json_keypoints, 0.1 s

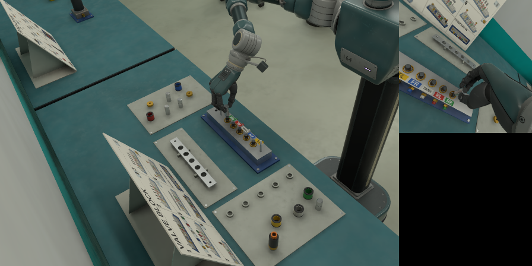R 454 -202 908, -1 0 -100, 100 0 -1, 10, tips 15 32 125, 24 58 126, 6 57 126, -10 42 59, -22 41 53. Base. Camera 957 577 1733, -31 -63 -71, -84 54 -11
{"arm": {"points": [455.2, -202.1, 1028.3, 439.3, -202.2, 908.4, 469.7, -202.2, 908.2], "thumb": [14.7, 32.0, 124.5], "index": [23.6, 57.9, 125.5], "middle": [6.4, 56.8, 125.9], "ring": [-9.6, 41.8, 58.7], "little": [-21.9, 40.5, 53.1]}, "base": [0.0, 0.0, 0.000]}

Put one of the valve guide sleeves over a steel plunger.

{"arm": {"points": [455.2, -202.6, 1020.8, 444.6, -202.7, 900.8, 464.6, -202.6, 900.7], "thumb": [14.8, 37.5, 123.3], "index": [23.1, 55.6, 124.8], "middle": [6.1, 53.6, 123.9], "ring": [-9.7, 41.9, 58.8], "little": [-21.7, 40.5, 53.2]}}
